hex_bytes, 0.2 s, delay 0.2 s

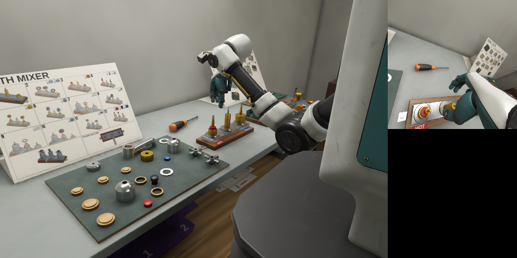R 93 285 919, 0 100 0, -22 0 97, 48, tips 15 16 124, 24 79 126, 6 78 125, -10 40 66, -21 39 60. Base. Camera 434, 1 39 92, 100 -2 0

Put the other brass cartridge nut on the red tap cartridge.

9207AC81580A8126397E4800800800800800800800800800800800800800800800800800800
